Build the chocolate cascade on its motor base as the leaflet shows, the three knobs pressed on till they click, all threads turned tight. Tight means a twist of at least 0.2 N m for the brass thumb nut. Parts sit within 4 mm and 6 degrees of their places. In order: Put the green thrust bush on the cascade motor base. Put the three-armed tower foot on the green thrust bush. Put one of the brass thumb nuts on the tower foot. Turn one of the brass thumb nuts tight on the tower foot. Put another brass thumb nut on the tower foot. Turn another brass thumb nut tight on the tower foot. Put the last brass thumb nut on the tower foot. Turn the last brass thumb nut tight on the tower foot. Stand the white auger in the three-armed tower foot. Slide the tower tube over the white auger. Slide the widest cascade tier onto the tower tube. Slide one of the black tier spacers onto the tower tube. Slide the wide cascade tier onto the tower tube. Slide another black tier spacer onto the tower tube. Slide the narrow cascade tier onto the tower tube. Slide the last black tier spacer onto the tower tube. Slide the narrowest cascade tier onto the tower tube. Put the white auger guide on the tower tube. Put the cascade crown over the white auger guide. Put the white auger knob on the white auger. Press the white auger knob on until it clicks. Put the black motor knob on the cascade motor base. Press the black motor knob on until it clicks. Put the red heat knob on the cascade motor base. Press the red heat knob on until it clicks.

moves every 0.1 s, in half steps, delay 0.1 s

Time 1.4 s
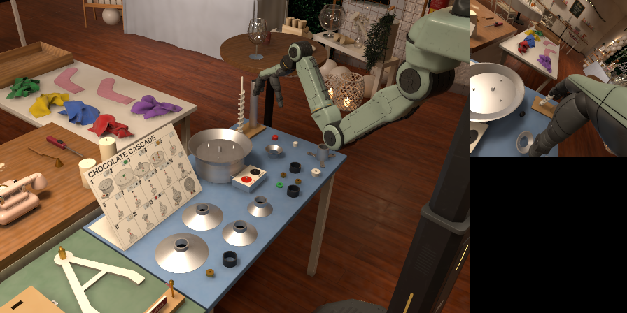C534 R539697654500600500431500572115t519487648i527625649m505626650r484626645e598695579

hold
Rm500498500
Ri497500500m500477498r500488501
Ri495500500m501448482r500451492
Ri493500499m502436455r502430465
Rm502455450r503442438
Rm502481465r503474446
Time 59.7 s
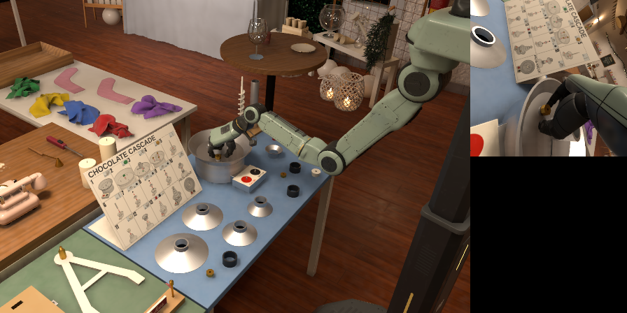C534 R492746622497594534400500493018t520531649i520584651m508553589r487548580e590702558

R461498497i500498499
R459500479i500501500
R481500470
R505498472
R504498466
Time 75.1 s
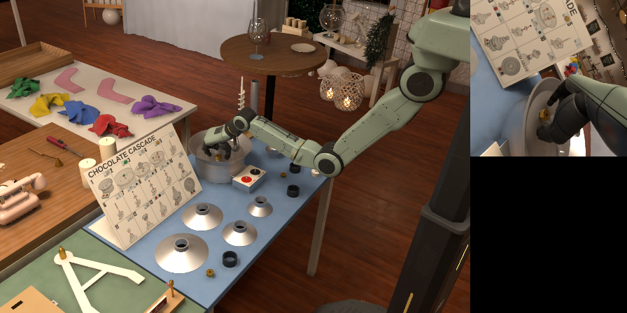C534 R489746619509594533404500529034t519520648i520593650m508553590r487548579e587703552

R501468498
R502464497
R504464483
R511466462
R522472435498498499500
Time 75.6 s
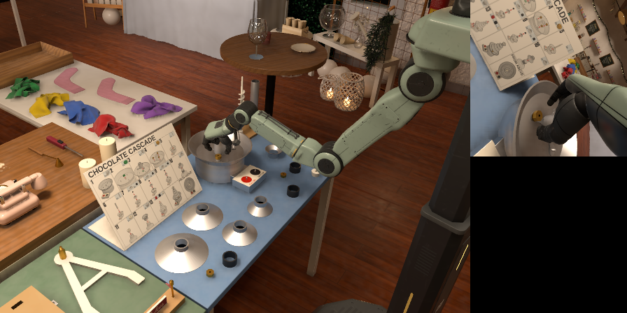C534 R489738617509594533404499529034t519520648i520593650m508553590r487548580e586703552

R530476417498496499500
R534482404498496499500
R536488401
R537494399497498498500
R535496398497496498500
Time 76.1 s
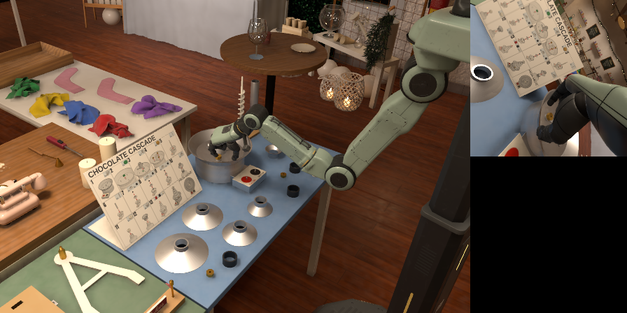C534 R498731592508594533403499526034t519520648i520593650m508553590r487548580e598711538

R534498400497496498500
R534500400497496498500
R535500398
R535502398497498498500
R535502398497496498500
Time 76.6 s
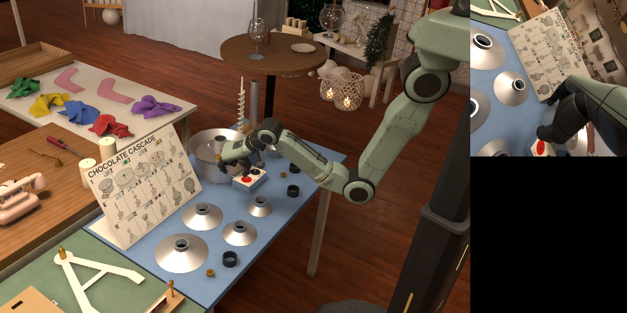C534 R507730567507595531403500523034t519520648i520593650m508553590r487548580e608714530

R535502398
R534504400498496499500
R534504400497496498500
R535506398497496498500
R535504398497496498500
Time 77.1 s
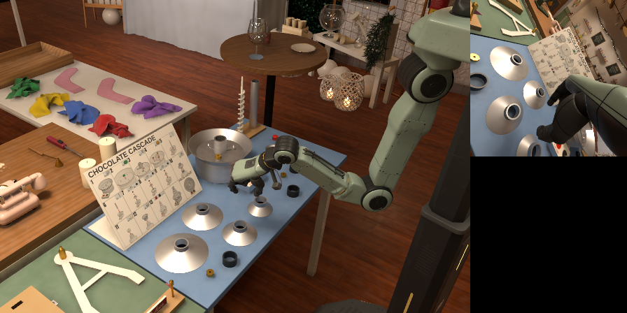C534 R516731539507595530402500520034t519520648i520593650m508553590r487548580e619716524

R535504403497496498500
R530504409
R525506425498498499500
R518506445
R513504467497498498500
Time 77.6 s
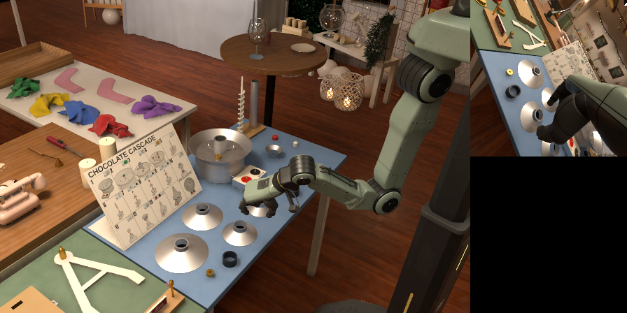C534 R525732514506595530401501517034t519520648i520593650m508553590r487548580e623717522

hold
hold
hold
hold
B500500499
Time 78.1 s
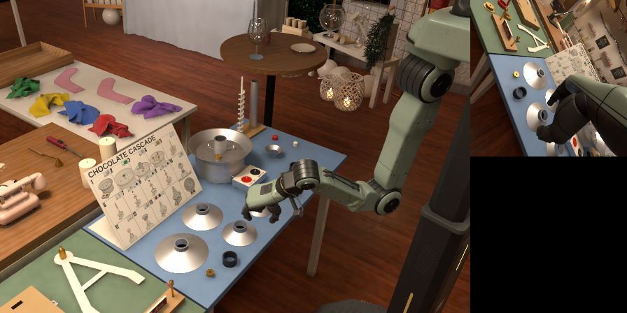C534 R527732510506596529401502516034t519520648i520593650m508553590r487548580e624717522

B500500492
B500500479
B500500465
B500500454
R501500503 B500500448
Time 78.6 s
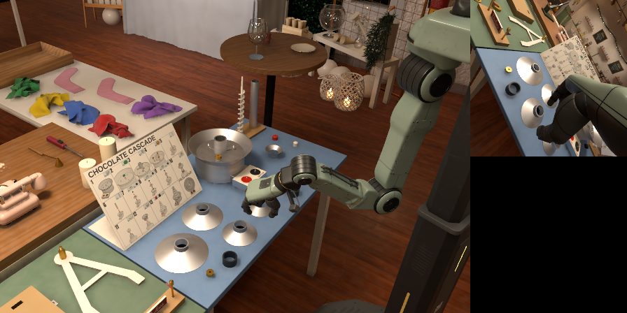C534 R527732521509596528403502525034t519520648i520593650m508553590r487548580e625717524

B500500446
B500500449
B500500457
B500500470
B500500484
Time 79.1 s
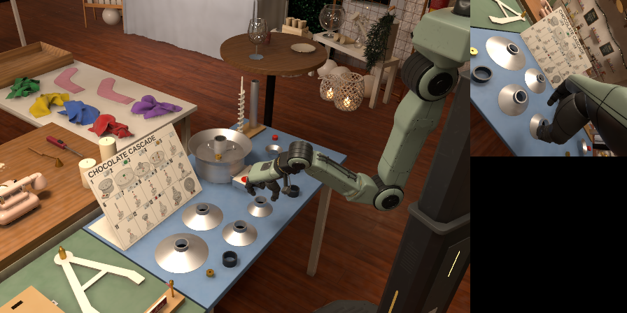C534 R531732541514596526409502541034t519520648i520593650m508553590r487548580e627717527

R498500496 B503500496
B511500500
B523500501
R498502506 B534500501
B542500500
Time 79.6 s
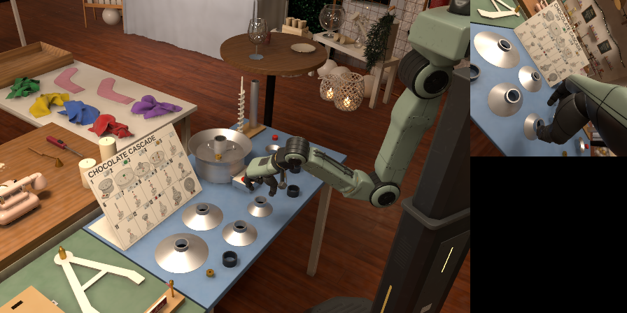C534 R527732550514596526409502542034t519520648i520593650m508553590r487548580e623717535

B549500500
B554500500
B557500499
B557500499
B554500499
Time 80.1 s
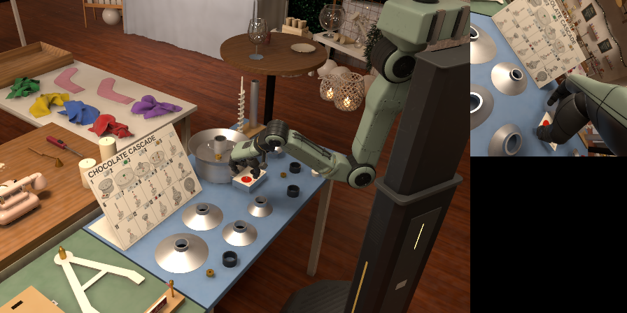C534 R514732574514596526410502543034t519520648i520593650m508553590r487548580e612717556

B549500500
B542500500
B534500500
R502498497 B523500500
B512500500
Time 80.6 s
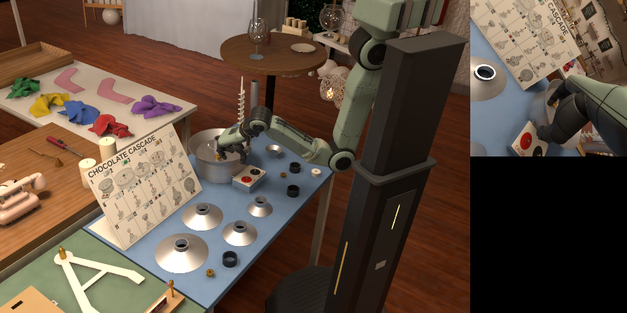C534 R503733595514596525410502543034t519520648i520593650m508553590r487548580e601717578

hold
hold
hold
hold
hold
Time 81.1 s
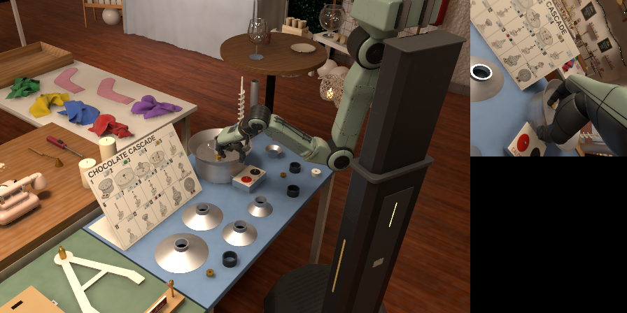C534 R503732596514596526410502543034t519520648i520593650m508553590r487548580e599717581

hold
hold
R501500496
R495504482497494501500
R489510463494490501500
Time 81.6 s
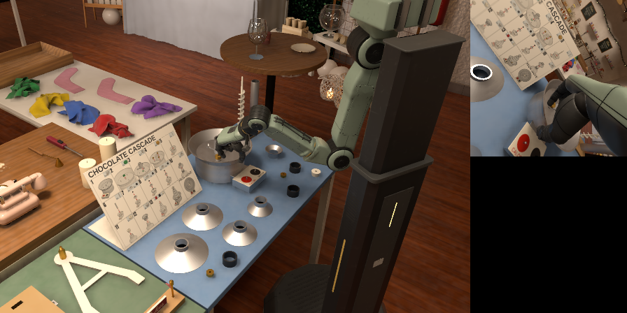C534 R503732595514596525409502542034t519520648i520593650m508553590r487548580e599717581

R482518437492484502500
R480522416489480502500
R480524404489478502500
R481524400489478502500
R482524398489478502500
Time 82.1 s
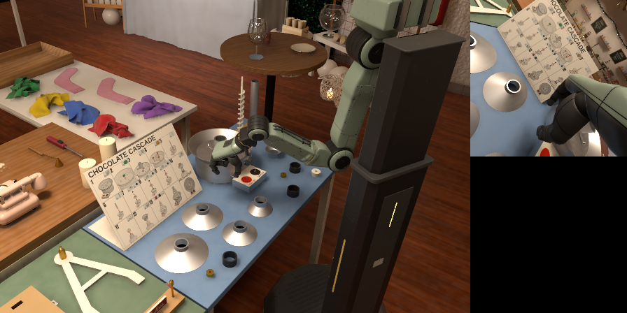C534 R498738574509598520403503526034t519520648i520593650m508553590r487548580e599717579

R482524398489480502500
R483524397489480502500
R484524395489482502500
R486524396491482503500
R486522396492482502500
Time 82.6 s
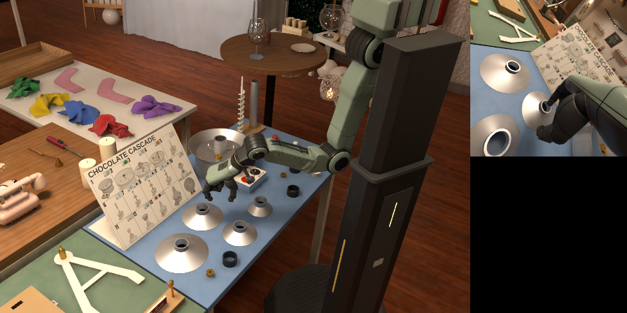C534 R493745543504599512400503506034t519520648i520593650m508553590r487548580e594716575

R489522396490482500500
R489522396489482502500
R489522396491484503500
R489522396492484502500
R489522396492484502500
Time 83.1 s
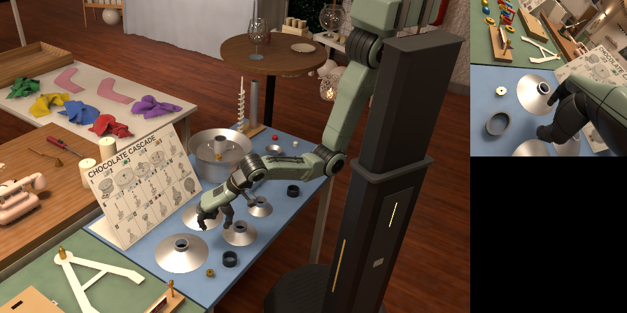C534 R489752514502600506401503490034t519520648i520593650m508553590r487548580e586713567

R491522397492484502500
R493520403492486502500
R493518415493488503500
R496516439493492503500
R498514464496494502500
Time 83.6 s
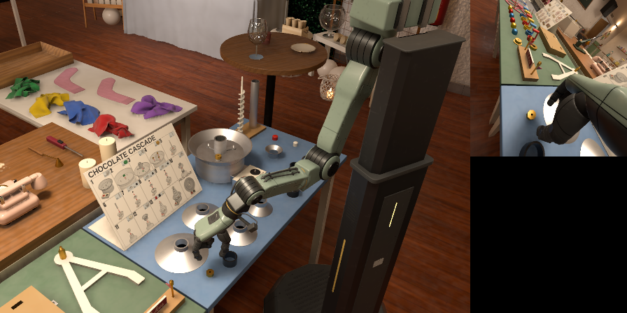C534 R487758490500600501402501478034t519520648i520593650m508553590r487548580e580710557

R498510484
hold
hold
hold
R499506502498506499500t500503500i499497500
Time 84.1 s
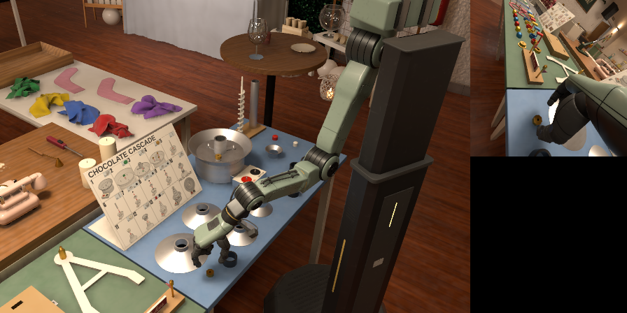C534 R487759488500600501403500476034t519520648i520593650m508553590r487548580e580710556

R501514503498512499500t500505500i499495500
R501522503500518500500i500495500
R499526502500522500500t500504500i500494500
R500526500500516500500t500503500i500494500
R500528500500510500500t500503500i500494500
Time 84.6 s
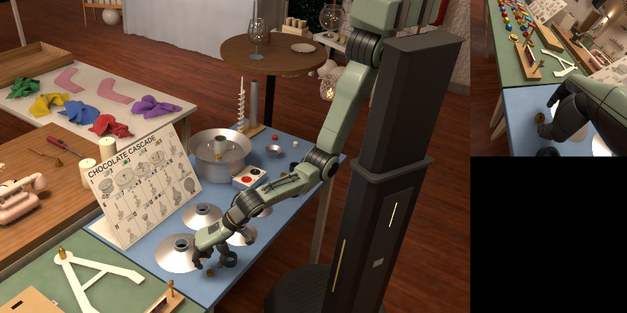C534 R487765488501600500400501491024t519525648i520585650m508552590r487548580e579709555

R500530500t500503500i501494500
R500530500t500504500i501494500
R502520501t500504500i501494500
Rt500504500i500494500
Rt500504500i500494500
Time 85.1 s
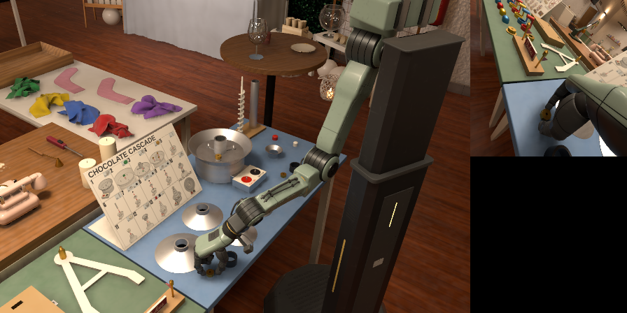C534 R487771488501600500400501493015t519531649i521576650m508553590r487548580e579709554

Rt500504500i501494500
Rt500504500i500498500
R500500500t500502500i501496499
Rt500506498i501492497m500500497r500500498
Rt501510497i502488496m500499496r500500496
Ri501490497
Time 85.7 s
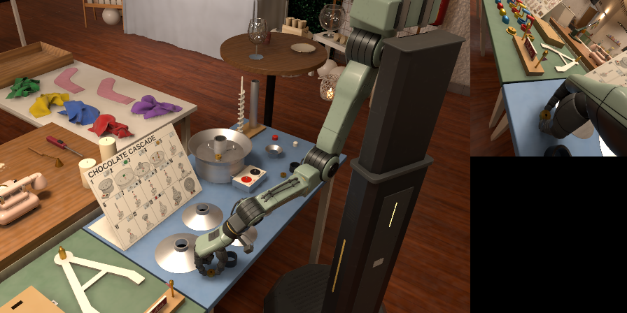C534 R487771488501600500400501493011t519532649i521572650m508553588r487548578e579709554

Rt501512497m500500496r500500496
R500496500t501511498m500500496r500500497
R499486502i502489497m500500496r500500497
R500476507m500500496r500501497
R498470525500496500500
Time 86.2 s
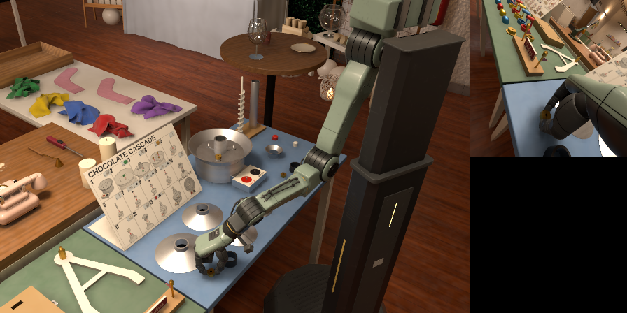C534 R487769488500600500400500493010t519533648i521572650m508552582r487549573e579709554

R495468547500494500500m500500496r500501497
R492466572500492500500
R490464590500490500500i501490497m500501497r500501497
R490462597500490500500
R488464599500490500500
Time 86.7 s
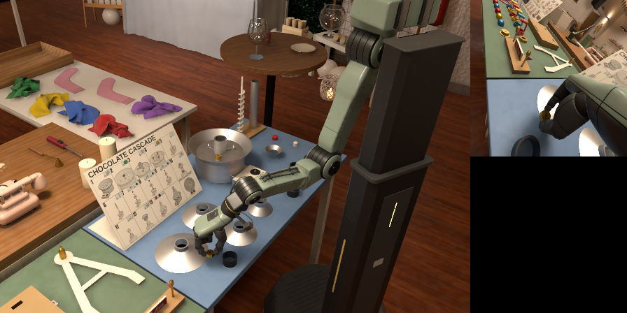C534 R485759506500600499401500486010t519533649i521572650m508553577r487550568e585713566

R486466599500490500500t502511498m500501499r500501499
R486466599501490498500
R486466599501488498500
R483466600503488499500
R483468600502490501500
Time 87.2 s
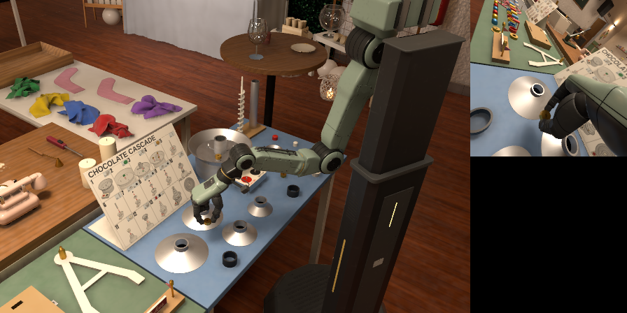C534 R482751531500600499403500477011t520533649i521572650m508554576r487551567e587715574

R483468600500490500500
R483468600501488498500
R483468600503488499500
R481470599503488499500
R480470600501488498500
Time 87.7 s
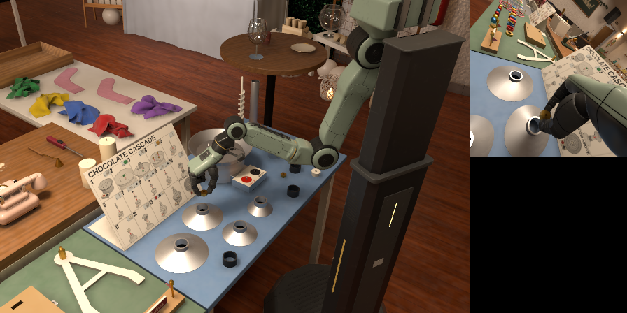C534 R477742558500600500406500466011t520533649i521572650m508554576r487551567e584714580

R482470601501488498500
R482472601500488500500
R483476602500488500500
R485476601501488498500
R486478602503488499500
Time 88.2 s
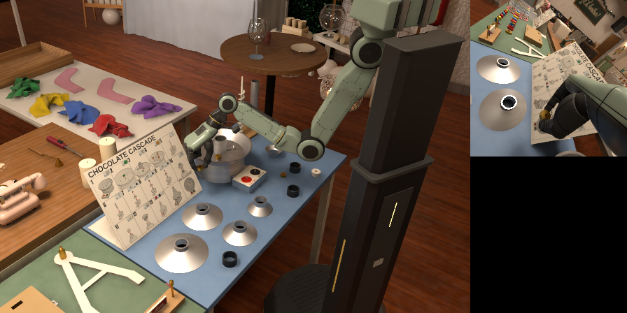C534 R472734589500600499411500454011t520533649i521572650m508554576r487551567e572710591

R488480603503486499500
R493484606500486500500
R497488607500486500500
R506498605501486498500
R512506603503486499500
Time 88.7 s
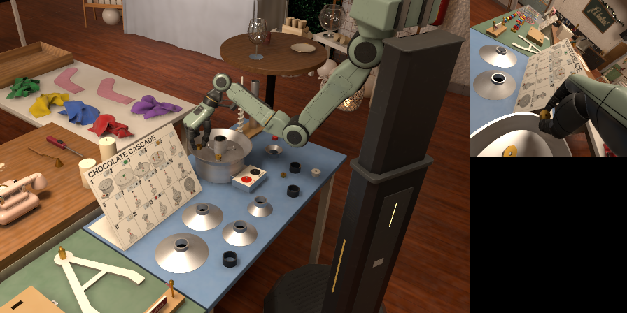C534 R470730615500600500418500443011t520533649i521572650m508554576r487551567e564704603

R523518598502486501500
R530526588500486500500
R529532568501488498500
R523534545503490499500
R514534522
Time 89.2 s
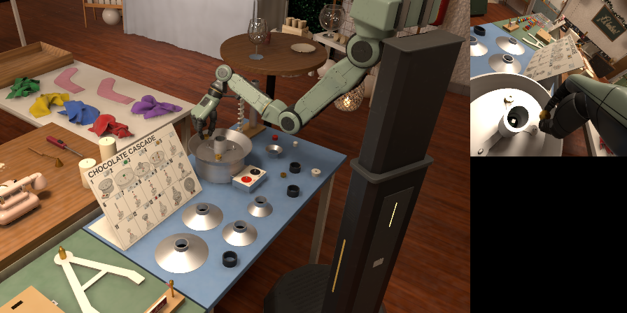C534 R475735640500600500426500433011t520533649i521572650m508554576r487551567e562699616

R505530506
R501518498
hold
hold
R500500500
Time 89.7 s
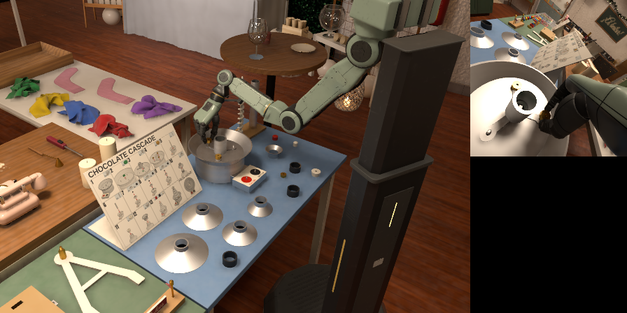C534 R477741643500600501428501431011t520533649i521572650m508554576r487551567e563700616

R497504501
R497508501
R497510501
R500510500
R500508500
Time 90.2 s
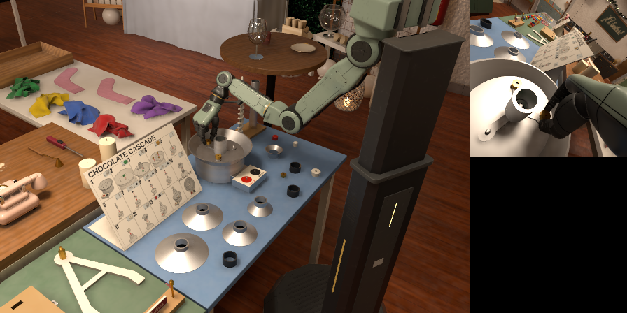C534 R477744643500600501427501431011t520533649i521572650m508554576r487551567e563700616

R500510500
hold
R500502500
R500500500
hold
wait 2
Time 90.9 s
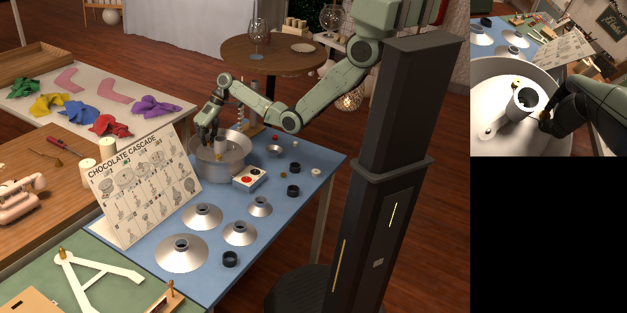C534 R477745643500600501427501431011t520533649i521572650m508554576r487551567e563700616

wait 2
R500500500500504500500
R500500500500516500500
R499500502500526500500
R499502502500530500500
R499500502502532501500
R500500500502532501500
